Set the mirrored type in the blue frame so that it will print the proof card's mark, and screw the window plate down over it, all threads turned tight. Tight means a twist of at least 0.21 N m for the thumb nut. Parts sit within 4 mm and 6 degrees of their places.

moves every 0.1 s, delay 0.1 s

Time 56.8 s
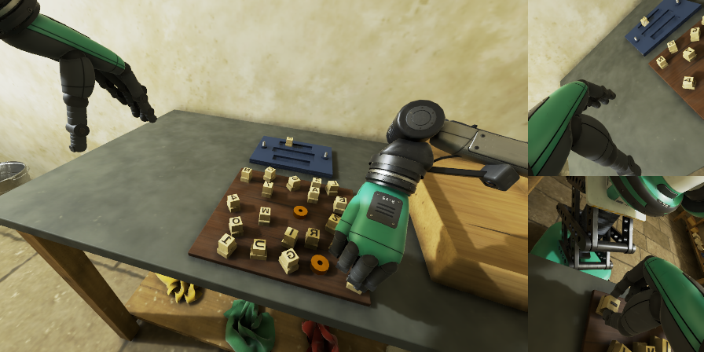C536 R539571292500600500449500414007t515529624i516559625m507544573r490540565l479539558e613528265 L446532324500600500467500406096t515512623i521394624m504394625r487393622l472396602e385503236 E490514

R500481500500501499500t502520494m500500497r500500497l501500497
R499476501m500500497
R499478502500502500500m500500497r500500497
R499483507500506500500m500500497r500500497l500500498
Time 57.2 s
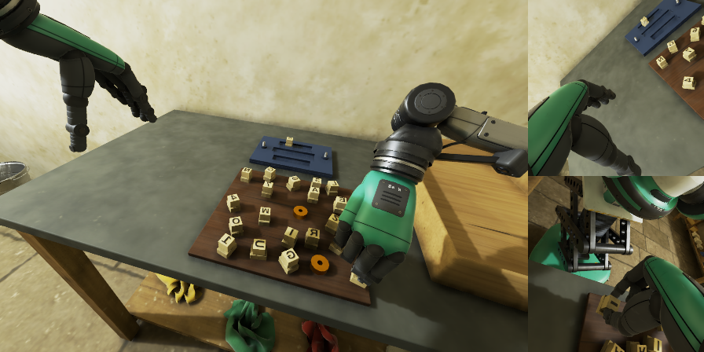C536 R539565292501600500448500414006t515530624i516559625m507544569r490540561l479539555e613526266 L446532324500600500467500406096t515512623i521394624m504394625r487393622l472396602e385503236 E490514

R498490514499513500500
R496494522500520500500m500500497r500501497l500501498
R495496528500525500500
R495496534500531500500m500500497e501496499
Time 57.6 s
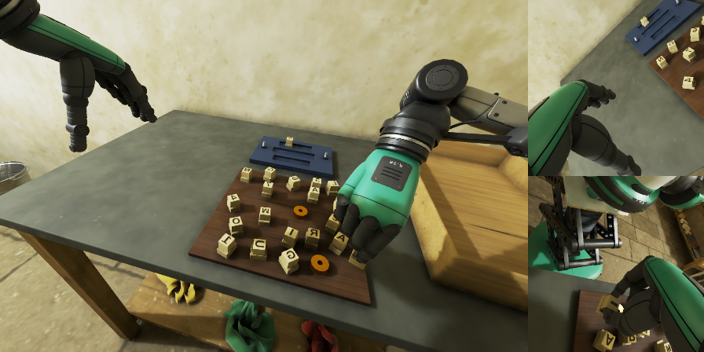C536 R538560297500600499435500424006t515530624i516559625m507544566r490540559l479539553e612525266 L446532324500600500467500406096t515512623i521394624m504394625r487393622l472396602e385503236 E490514

R494497539500536500500
R493497543501540500500m500501498r499501499l500501499
R492498545501541500500
R492499545501542500500
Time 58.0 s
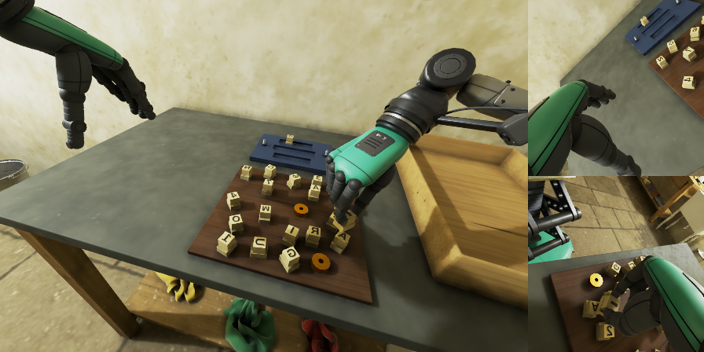C536 R535558312500600499407500463006t515530624i516559625m507544564r490541557l479540552e612523265 L446531323500600500467500406096t515512623i521394624m504394625r487393622l472396602e385503236 E490514

R492500545501542500500e497494503
R492500545501542500500r500502499l500501500e495491504
R492499545501542500500
R492500545501542499500
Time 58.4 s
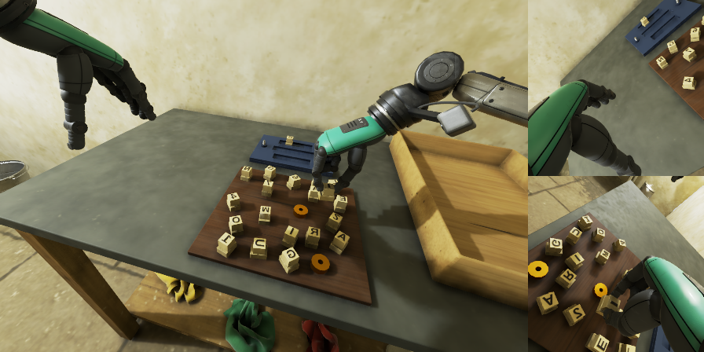C536 R532558331500600498402500520007t515530624i516559625m507545563r490542556l478541551e611522267 L446531324500600500467500406096t515512623i521394624m504394625r487393622l472396602e385503236 E490514

R492500546501542499500
R492500546501542500500e480484516
R492500545502542500500
R492501545502542499500
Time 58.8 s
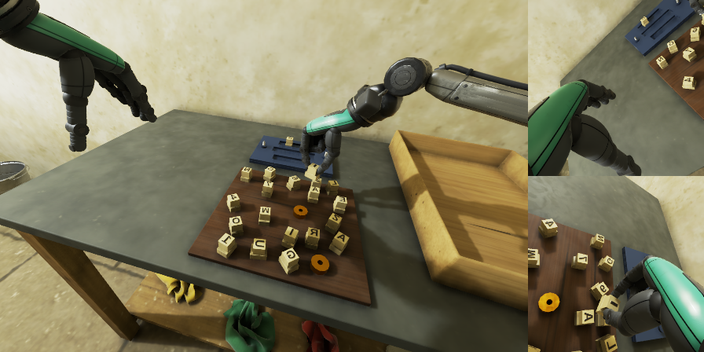C536 R529559349500600498429502571007t515530624i516559625m507545563r490543556l478542551e605518273 L446532324500600500467500406096t515512623i521394624m504394625r487393622l472396602e385503236 E490514

R491502545501542499500
R492503544501540499500e457483524
R493504541501537499500
R494504535501532499500
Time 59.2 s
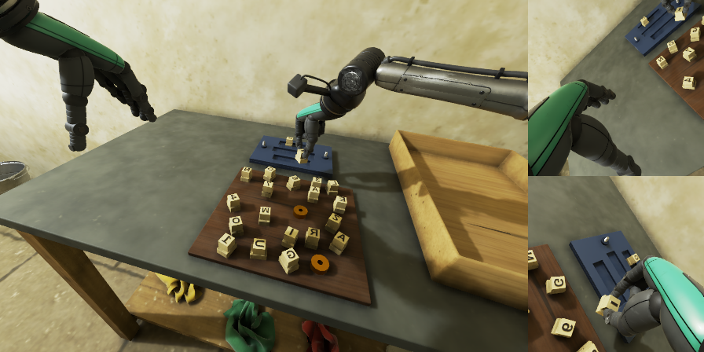C536 R526559367500600498479502598007t515530624i516559625m507545563r490543556l478542551e591511282 L446532324500600500467500406096t515512623i521394624m504394625r487393622l472396602e385503236 E490514

R495505528501527499500
R497507521501521499500
R497507515501515499500
R498505508501508499500
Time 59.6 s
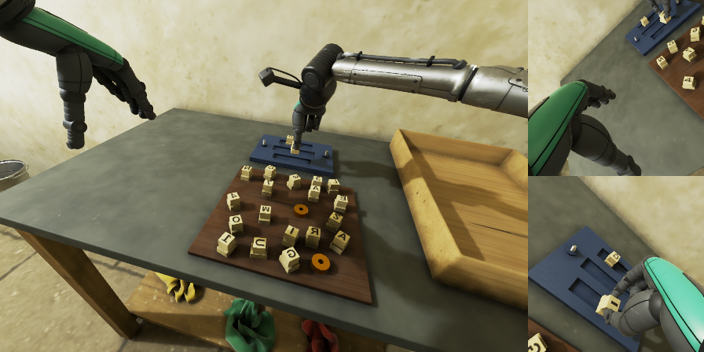C536 R525561379500600499518501598007t515530624i516559625m507545563r490543556l478542551e576510289 L446531323500600500467500406096t515512623i521394624m504394625r487393622l472396602e385503236 E490514

R499502503
hold
hold
hold
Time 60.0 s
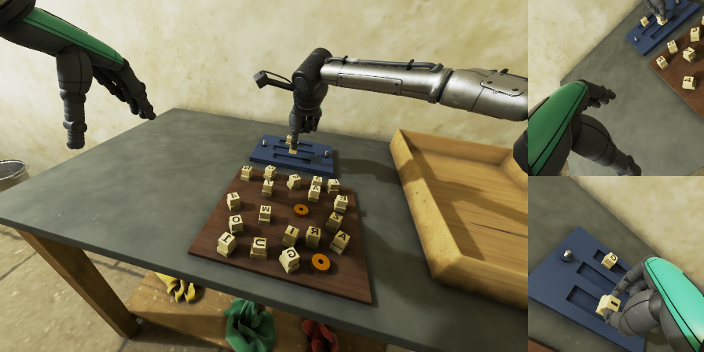C536 R524562381500600500525500597007t515530624i516559625m507545563r490543556l478542551e572511290 L446531323500600500467500406096t515512623i521394624m504394625r487393622l472396602e385503236 E490514

R500500500500502499500
R500501501500504497500
R499507501500504498500
R499512501500502499500
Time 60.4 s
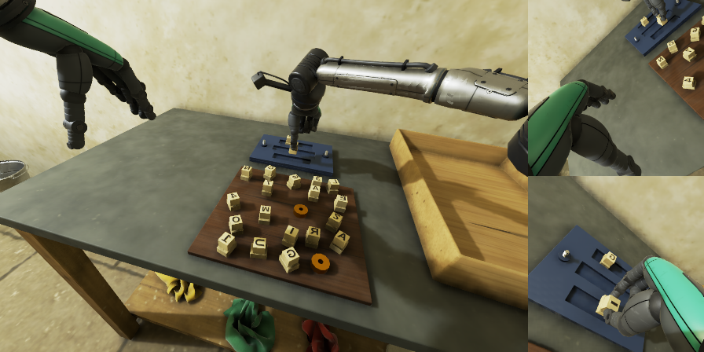C536 R524563382503600500528500596007t515530624i516559625m507545563r490543556l478542551e571510291 L446531323500600500467500406096t515512623i521394624m504394625r487393622l472396602e385503236 E490514

R500513500
R500510499
R500508499
R500508499e499501501
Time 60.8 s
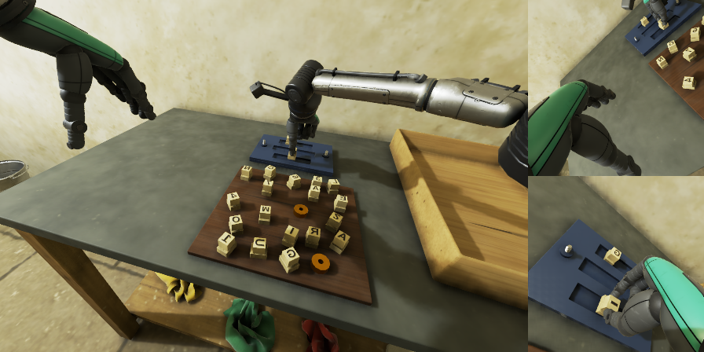C536 R524568382503600499529500596007t515530624i516559625m507545563r490543556l478542551e570512291 L446531323500600500467500406096t515512623i521394624m504394625r487393622l472396602e385503236 E490514

R501506500e499499500
R500504500
R500502500
hold
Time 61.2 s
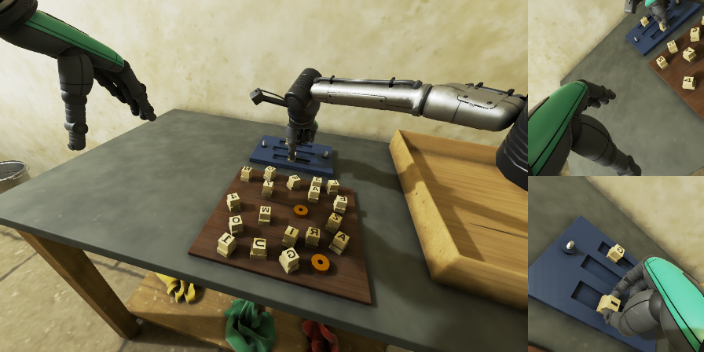C536 R524570382503600500529500596007t515530624i516559625m507545563r490543556l478542551e570513292 L446532324500600500467500406096t515512623i521394624m504394625r487393622l472396602e385503236 E490514

hold
Rt502510497i502491497
Rt500499500i500499500
Ri500501500
Rt500498500i500501500
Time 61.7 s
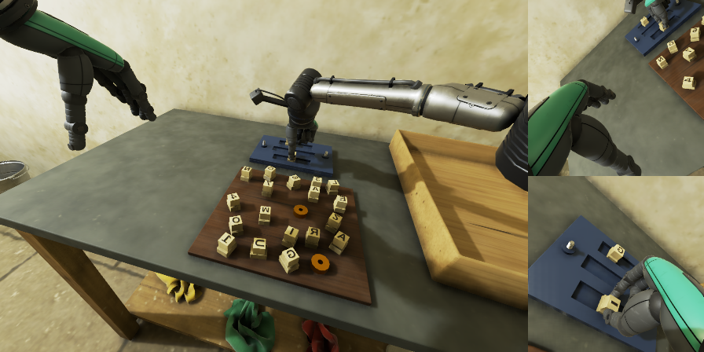C536 R524570382503600500529500596009t515529624i516561626m507545563r490543556l478542551e570513292 L446532323500600500467500406096t515512623i521394624m504394625r487393622l472396602e385503236 E490514

Rt500498500i500502500
Rt500498500i499502500
Rt500493500i499509500m500498503r500498503l501498502
Rt500495500m500497505r500497504l500499503
Rt500497500m499500506r500498507l501498506
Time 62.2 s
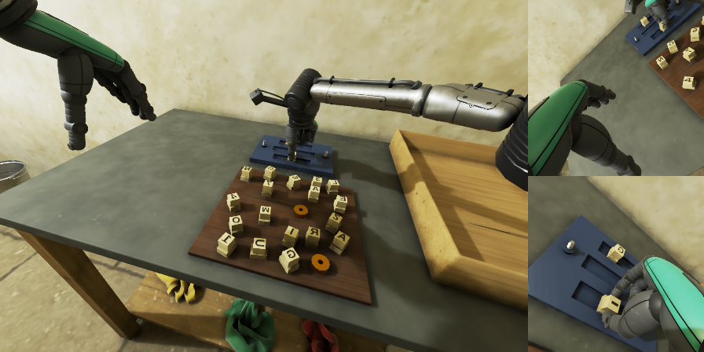C536 R524571382503600500529500596016t515524624i515566626m507544564r490542557l478541552e570513292 L446532323500600500467500406096t515512623i521394624m504394625r487393622l472396602e385503236 E490514

Rm499500506l500500504
Rm500500503r500499503l500499502
Rm500500502r500500502l500500502
Rm500500502r500500502
R500499499r500500502
R500498499m500500502r500500502l500500501
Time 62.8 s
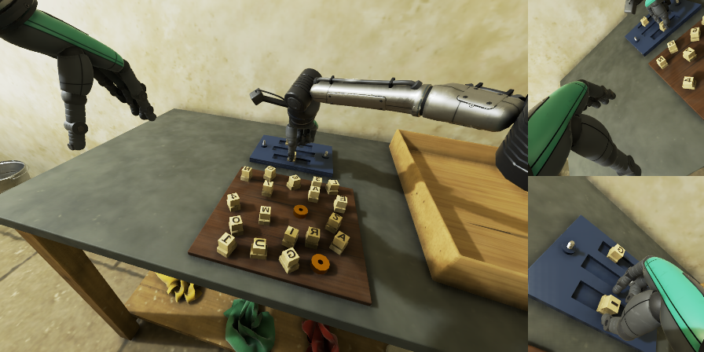C536 R524570382503600500529500596019t515523624i515571626m506543571r490540564l478540558e570513292 L446532323500600500467500406096t515512623i521394624m504394625r487393622l472396602e385503236 E490514

R500495500m500500502
R500490500m500501502l501500501
R500484500
R499482497
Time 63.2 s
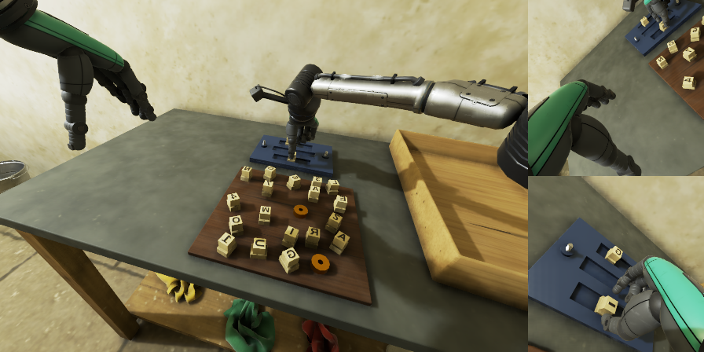C536 R524568382503600500529500596019t515523624i515571626m506543573r490540566l479540559e570512292 L446532323500600500467500406096t515512623i521394624m504394625r487393622l472396602e385503236 E490514

R497484492l500499501
R493488484500501500500
R489490475500503500500
R484493465500504500500e506486493
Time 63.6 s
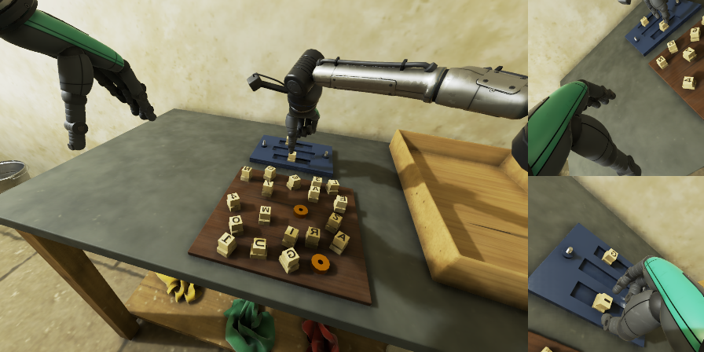C536 R522562378503600500530499596019t515523624i515571626m506543574r490540566l479539560e571510290 L446532323500600500467500406096t515512623i521394624m504394625r487393622l472396602e385503236 E490514

R480494456499504501500e506484492
R476496448499504501500e505485492
R474497442499505501500e501484492
R472500439499506500500
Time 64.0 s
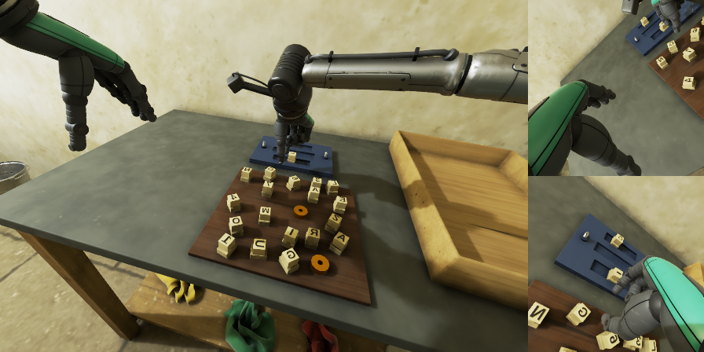C536 R513560360502600500535500594019t515523624i515571626m506543574r490540566l479539560e574504287 L446532324500600500467500406096t515512623i521394624m504394625r487393622l472396602e385503236 E490514

R472500439499506500500
R471500438499506500500
R472500438499506501500e484487497
R472500440499505501500e480486497
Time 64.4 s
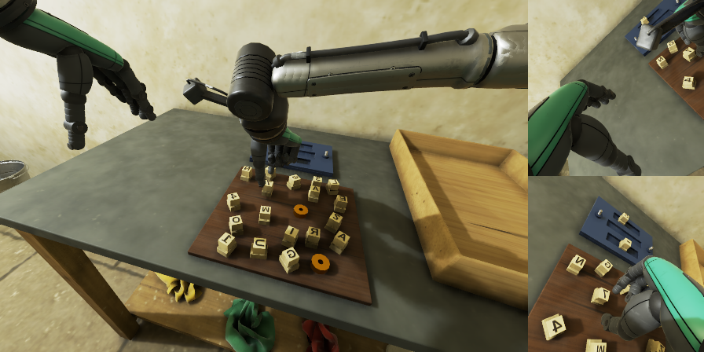C536 R502560335501600500543500590019t515523624i515571626m506543574r490540566l479539560e572499285 L446531323500600500467500406096t515512623i521394624m504394625r487393622l472396602e385503236 E490514

R474501443499505500500e477488498
R477503449499505500500e476492499
R480505457499504500500e477494499
R484506467499503500500
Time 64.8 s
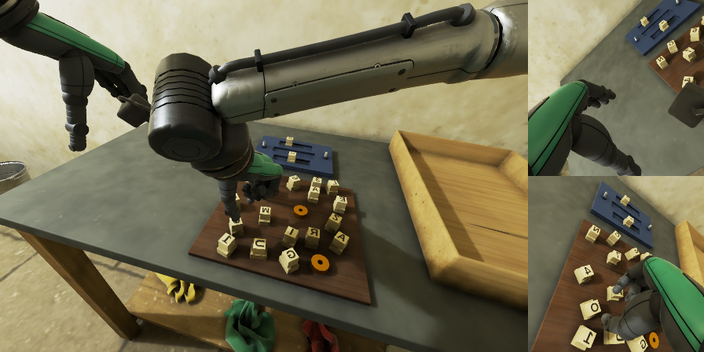C536 R492561314500600500549500587019t515523624i515571626m506543574r490540566l479539560e563494284 L446532324500600500467500406096t515512623i521394624m504394625r487393622l472396602e385503236 E490514

R488507476
R493507485499501500500
R497504493
hold
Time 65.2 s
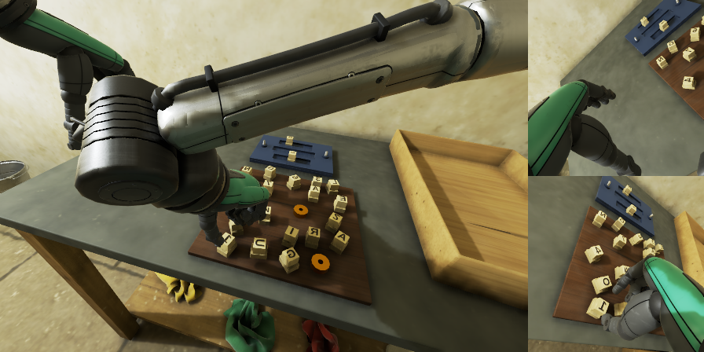C536 R488563305501600500551500586019t515523624i515571626m506543574r490540566l479539560e557493284 L446531323500600500467500406096t515512623i521394624m504394625r487393622l472396602e385503236 E490514

R500499500500500501500
hold
R500500500
R498504500
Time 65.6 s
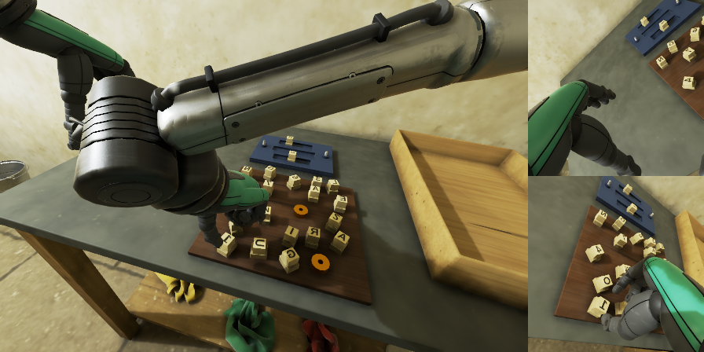C536 R487563305500600500551500586019t515523624i515571626m506543574r490540566l479539560e557493284 L446531323500600500467500406096t515512623i521394624m504394625r487393622l472396602e385503236 E490514

R496508501500501500500
R497512501
R499513500
R500511499
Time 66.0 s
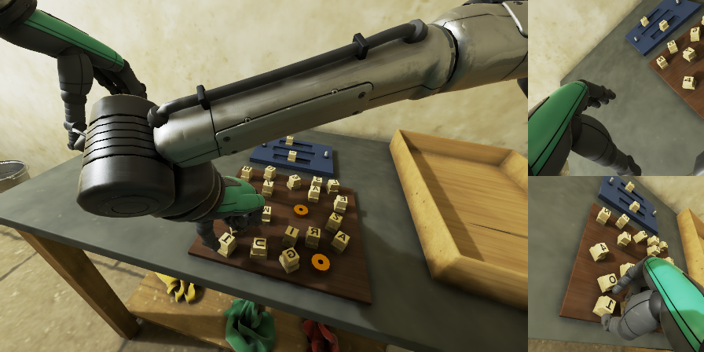C536 R486567305500600500552500586019t515523624i515571626m506543574r490540566l479539560e555494285 L446531323500600500467500406096t515512623i521394624m504394625r487393622l472396602e385503236 E490514

R500507500
R500504500
hold
hold
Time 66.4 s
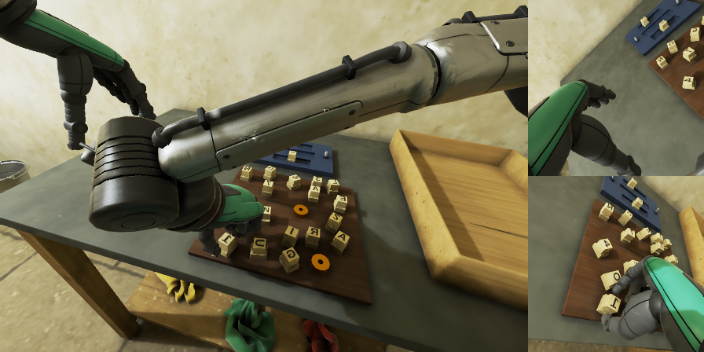C536 R486570305500600500552500585019t515523624i515571626m506543574r490540566l479539560e554496286 L446531323500600500467500406096t515512623i521394624m504394625r487393622l472396602e385503236 E490514

hold
Rt500505500i500494500
hold
Ri500494500
Rt500504500i500494500
